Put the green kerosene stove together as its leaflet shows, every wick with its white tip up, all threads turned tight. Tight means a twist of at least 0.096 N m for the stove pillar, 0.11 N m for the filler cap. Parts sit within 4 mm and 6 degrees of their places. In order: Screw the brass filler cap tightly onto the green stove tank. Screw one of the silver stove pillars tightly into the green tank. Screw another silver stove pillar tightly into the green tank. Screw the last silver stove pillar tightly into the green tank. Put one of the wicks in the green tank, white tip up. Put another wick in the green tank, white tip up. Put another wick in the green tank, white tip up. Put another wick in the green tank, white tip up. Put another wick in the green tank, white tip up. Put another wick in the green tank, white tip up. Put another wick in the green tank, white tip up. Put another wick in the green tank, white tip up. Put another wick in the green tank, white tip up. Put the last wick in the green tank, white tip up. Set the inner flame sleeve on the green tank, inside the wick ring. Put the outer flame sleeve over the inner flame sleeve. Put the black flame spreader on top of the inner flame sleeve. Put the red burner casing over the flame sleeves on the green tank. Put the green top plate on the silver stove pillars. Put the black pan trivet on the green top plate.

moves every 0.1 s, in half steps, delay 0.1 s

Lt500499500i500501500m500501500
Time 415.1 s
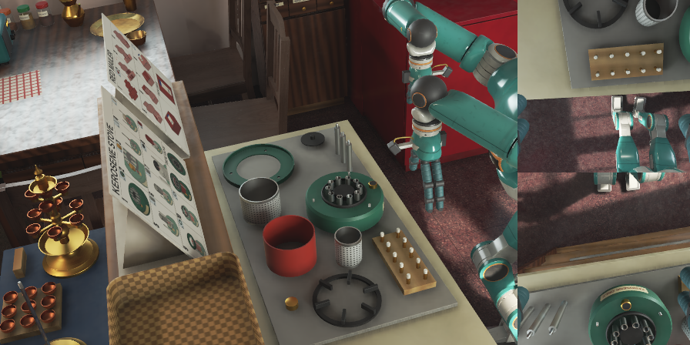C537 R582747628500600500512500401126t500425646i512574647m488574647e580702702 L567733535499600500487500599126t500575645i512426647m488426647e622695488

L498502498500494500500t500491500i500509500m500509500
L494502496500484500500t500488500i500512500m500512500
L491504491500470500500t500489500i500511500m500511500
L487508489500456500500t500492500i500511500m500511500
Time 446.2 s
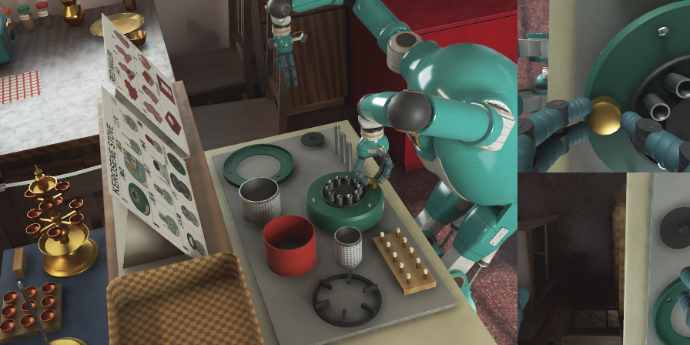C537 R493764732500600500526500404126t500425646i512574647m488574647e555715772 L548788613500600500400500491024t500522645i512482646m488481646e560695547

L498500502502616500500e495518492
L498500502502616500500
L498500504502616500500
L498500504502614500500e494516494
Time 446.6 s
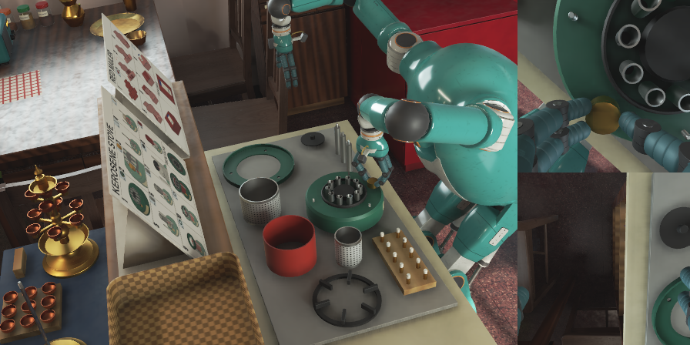C537 R493763732500600500526500404126t500425646i512574647m488574647e555715772 L548788613500600500437500578023t500522645i512481646m488481647e558700545

L500500504502614500500
L500500504502614500500
L500500504502616500500t500494498i500508497m500510496e496514496
L500500504502616500500
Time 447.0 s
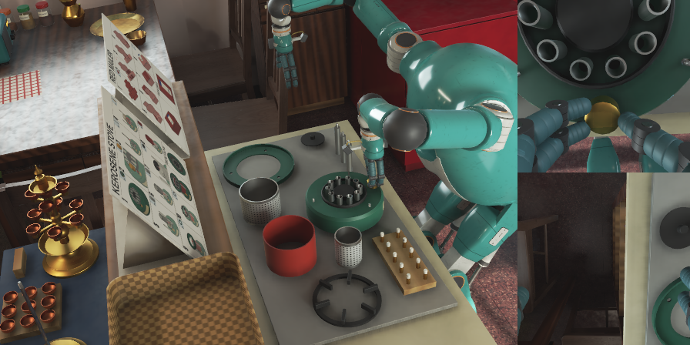C537 R493764732500600500526500404126t500425646i512574647m488574647e555715772 L548788613500600500508500600023t500521644i512481646m488481647e557703544

L502500504500616500500
L502500504502614500500e494518498
L502500502502614500500
L502500502502616500500t500498500i500504499m500506499e498512496
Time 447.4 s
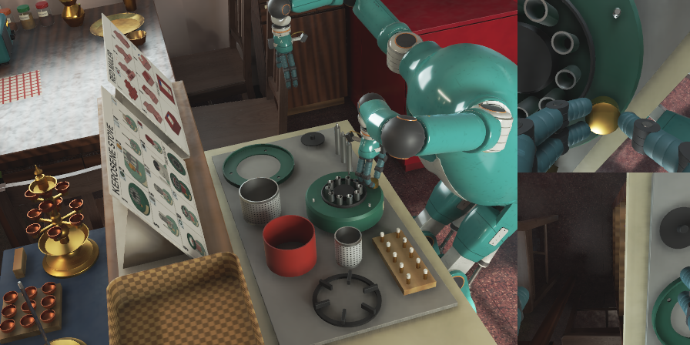C537 R493763732500600500526500404126t500425646i512574647m488574647e555715772 L548787613500600500581500558022t500521644i512482646m488481646e556707542

L502500502500616498500
L502500502500616498500
L502502500502616500500i500502499e498514494
L502502500502616500500i500501500
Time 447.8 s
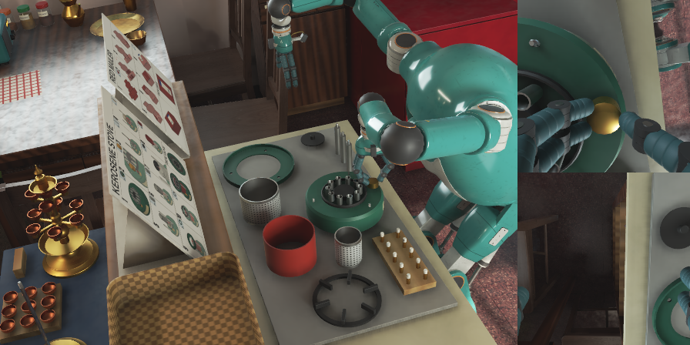C537 R493764732500600500526500404126t500425646i512574647m488574647e555715772 L548787614500600500593500464022t500522645i512484645m488483647e556711541

L502502500500614500500e496514496
L502502498500614498500t500495499i500501500
L500502498500590498500e498510498
L500502498500544500500
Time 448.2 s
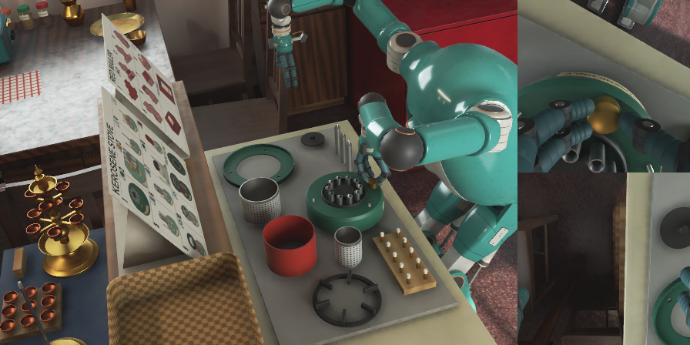C537 R493764732500600500526500404126t500425646i512574647m488574647e555715772 L549787614500600500540500408021t500521645i512484646m488483647e555713540

L500502500
hold
hold
L500502500500496500500t500498499m500503499
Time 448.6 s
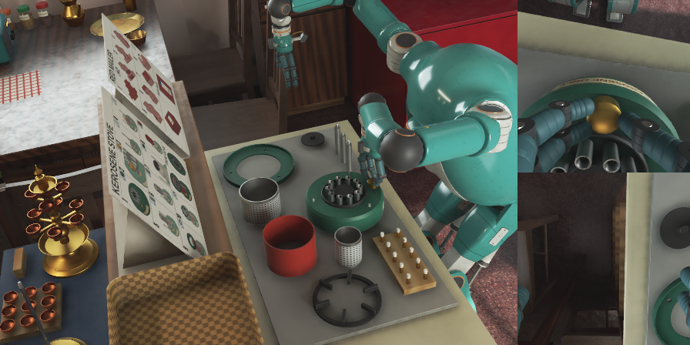C537 R493764732500600500526500404126t500425646i512574647m488574647e555715772 L549787613500600500535500406021t500521645i512484646m488483647e555713540

L500500500500494500500t500500499i500501500m500501500
L500500500500494500500t500502500i500498500m500498500
L500498500500486500500t500503500i500497500m500497500
L500496500500448500500t500504500i500495500m500496500
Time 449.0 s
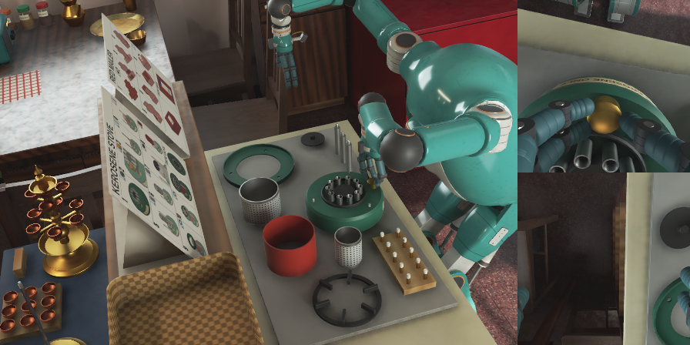C537 R493764732500600500526500404126t500425646i512574647m488574647e555715772 L549787614500600500541500409024t500523645i512483646m488481647e555713541

L500494500500408500500t500504500i500493500m500493500e506482500
L502494500500390500500i500494501
L502498500498386500500i500495501
L500500500498386500500e501484508
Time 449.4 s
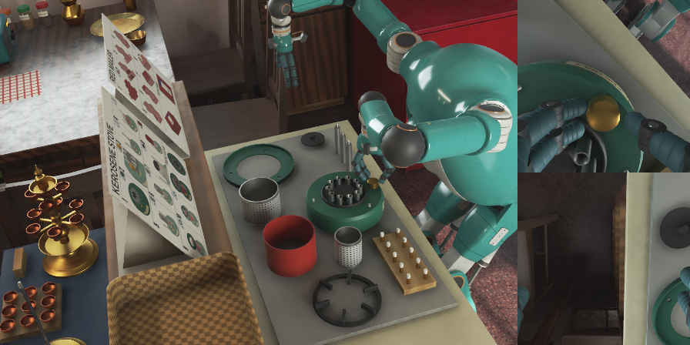C537 R493764732500600500526500404126t500425646i512574647m488574647e555715772 L549786614500600500593500463034t500527645i512476646m488475647e556710541

L500500502500386500500
L500500502500386500500e506478506
L500500500498386500500
L500500502498386500500
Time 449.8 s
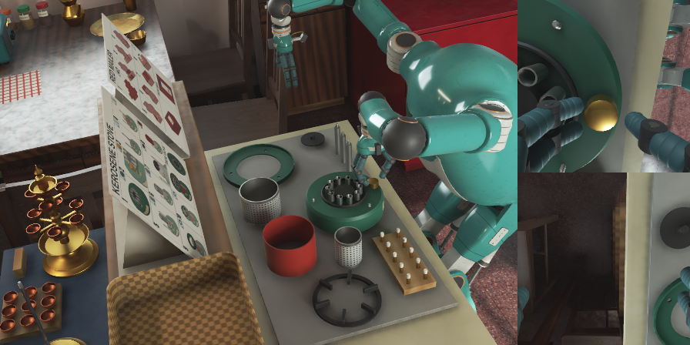C537 R493764732500600500526500404126t500425646i512574647m488574647e555715772 L549786614500600500588500547035t500527645i512475647m488474647e557706543

L500500502500386500500e506480506
L500500500500384502500
L500500500498386502500
L498500500500388500500e505482508
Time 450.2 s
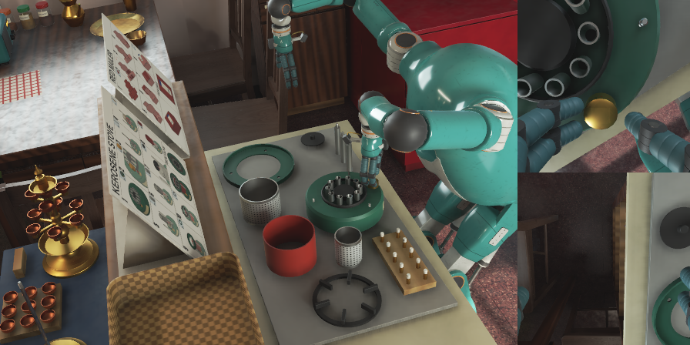C537 R493764732500600500526500404126t500425646i512574647m488574647e555715772 L549786614500600500522500598035t500527645i512475647m488474647e558702544

L498500500500386500500
L498500500498386500500
L500500500498386500500e505480510
L500500500500384500500
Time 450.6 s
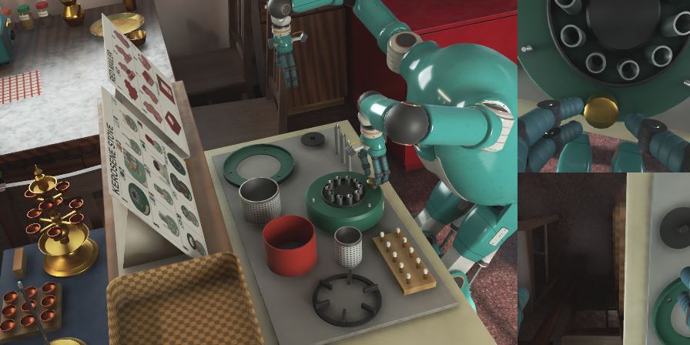C537 R493764732500600500526500404126t500425646i512574647m488574647e555715772 L548786614500600500440500580035t500527645i512475647m488474647e559698546

L500500500500386500500e507478509
L500500498498386500500
L500500498498386500500e507478513
L500500500500386500500
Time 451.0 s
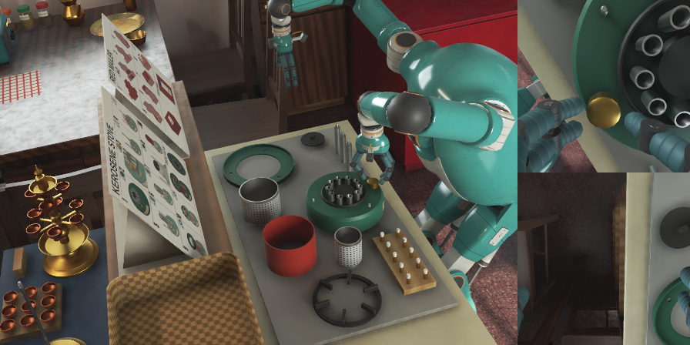C537 R493764732500600500526500404126t500425646i512574647m488574647e555715772 L548786614500600500400500495035t500527645i512475647m488474647e560693548

L500500500500388500500e509476515
L500500498498386500500
L500500498498386500500e504492506
L500508500498386500500
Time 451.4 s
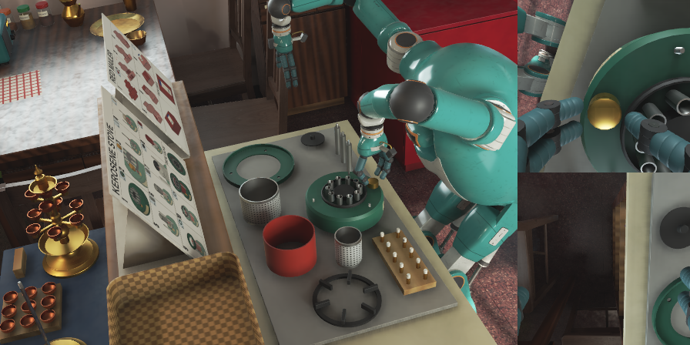C537 R493764732500600500526500404126t500425646i512574647m488574647e555715772 L548786613500600500431500428035t500527645i512475647m488474647e562689551

L502514500500394500500
L500510500500434500500
hold
L500500500
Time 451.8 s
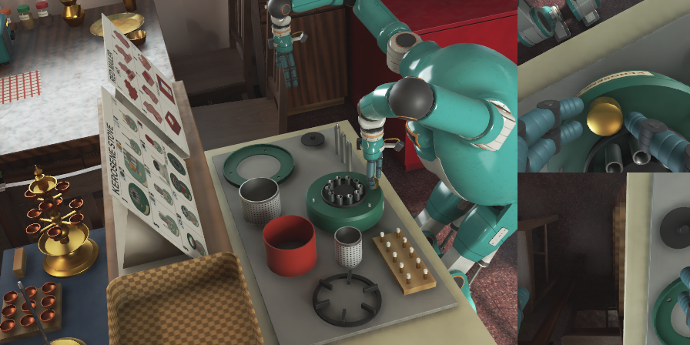C537 R493764732500600500526500404126t500425646i512574647m488574647e555715772 L549788613500600500475500403035t500527645i512475647m488474647e562688552

L500500500500500500500
hold
Lt500497501i500504500m500505500
Lt500496501i500505500m500506500
Lt500496500i500505500
Lt500500499i500505500m500506500
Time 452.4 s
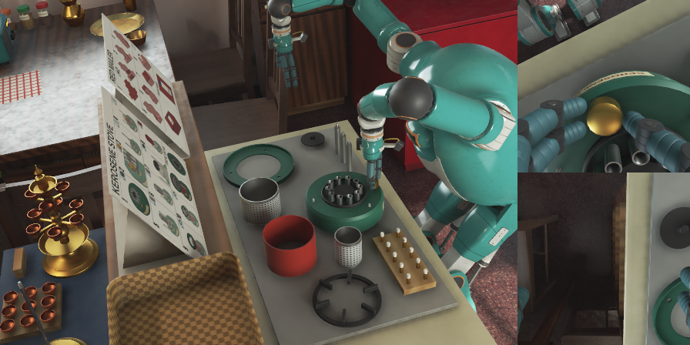C537 R493764732500600500526500404126t500425646i512574647m488574647e555715772 L548788613500600500475500403029t500525646i512479647m488479647e562688552

Li500505500m500506500
Li500505500m500506500
Li500501500m500502499
Lt500495499i500502499m500503498
L500500498t500491498i500505498m500506497
Lt500489497i500507497m500508497
L500500500500508500500t500491498
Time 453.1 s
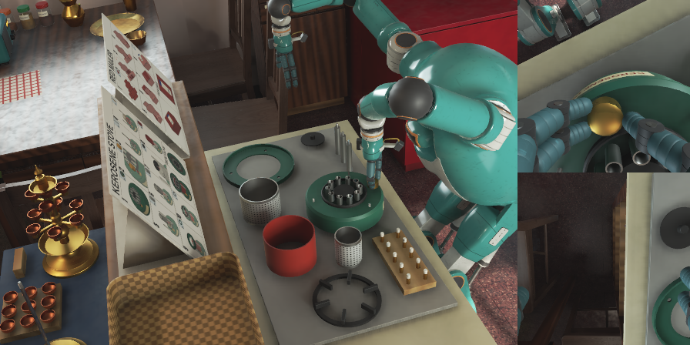C537 R493764732500600500526500404126t500425646i512574647m488574647e555715772 L549788613500600500475500403024t500524645i512482646m488482647e562688552

L500500500500548500500
L500498500500592500500i500507498
L498498500502612500500
L498500500502614500500e493524485
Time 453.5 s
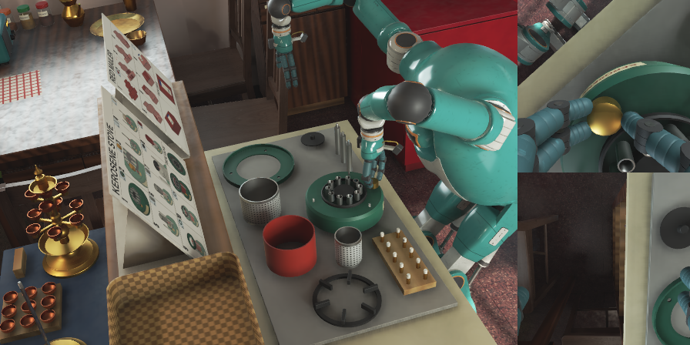C537 R493764732500600500526500404126t500425646i512574647m488574647e555715772 L549788613500600500434500425024t500524645i512482646m488482647e560693550

L498500502502614500500
L498498502502616500500e495518490
L498500502502614500500
L498500504502616500500
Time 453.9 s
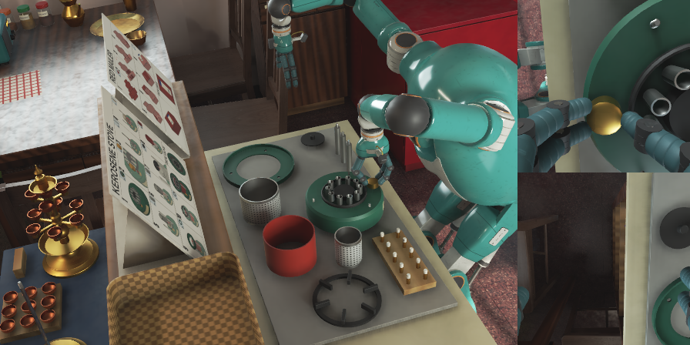C537 R493763732500600500526500404126t500425646i512574647m488574647e555715772 L549788613500600500400500502024t500523645i512482647m488482647e559697547

L498498504502616500500e494518494
L498498504502614500500
L498498504502616500500e496512496
L500500506502616500500
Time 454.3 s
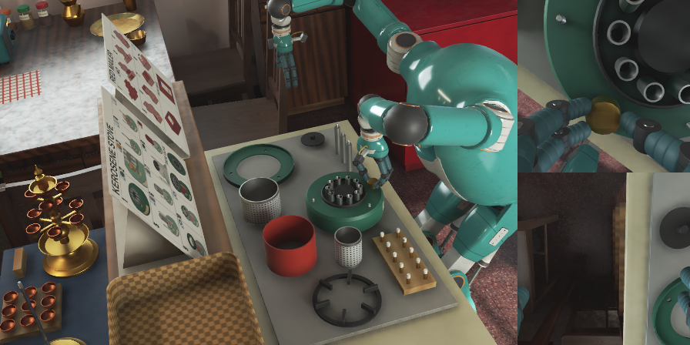C537 R493764732500600500526500404126t500425646i512574647m488574647e555715772 L548788613500600500437500578024t500523645i512481647m488482647e558701545

L500498506502616500500
L500498504502614500500i500510497m500510497e496514496
L500498504502614500500
L502498504502616500500
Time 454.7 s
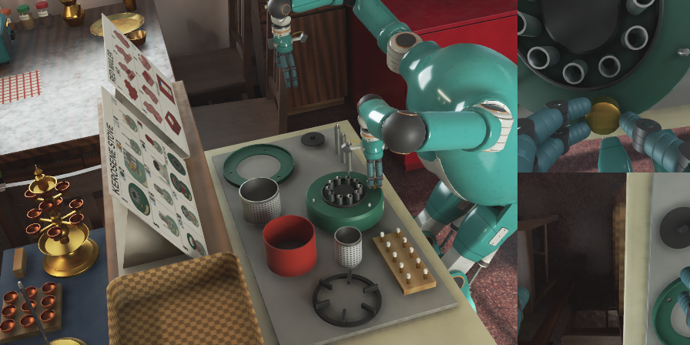C537 R493764732500600500526500404126t500425646i512574647m488574647e555715772 L548788614500600500529500596024t500522645i512481647m488481647e557705544

L502500504502616500500e496514494
L502500504502616500500
L502498504500616500500
L502498502500616498500e496512496
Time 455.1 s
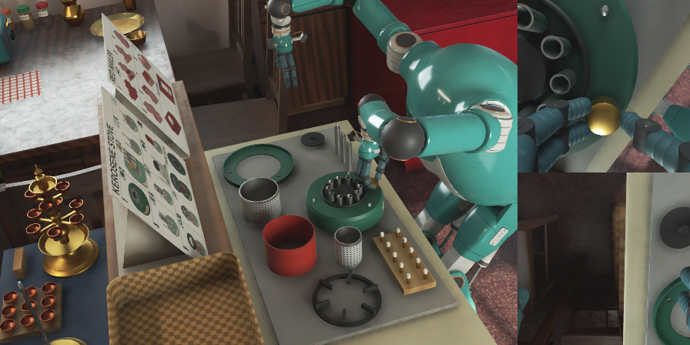C537 R493764732500600500526500404126t500425646i512574647m488574647e555715772 L548788614500600500588500548024t500522645i512482647m488481647e556709542

L504498502502616498500
L504498502502616500500e498512496
L504500500500616500500
L502500500500616500500e498510498
